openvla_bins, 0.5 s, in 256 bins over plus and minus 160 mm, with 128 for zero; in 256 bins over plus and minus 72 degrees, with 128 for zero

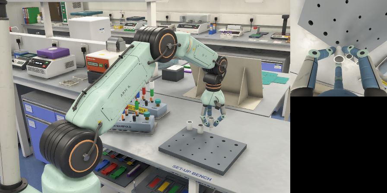R 276 109 1183, 4 93 38, -87 -15 47, 18, tips 0 -16 146, 15 9 146, -16 9 146. Base. Camera 635, -4 -93 -37

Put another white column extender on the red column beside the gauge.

53 97 142 128 128 128 7 128 128 128 128 128 128 128 128 128 128 128 128
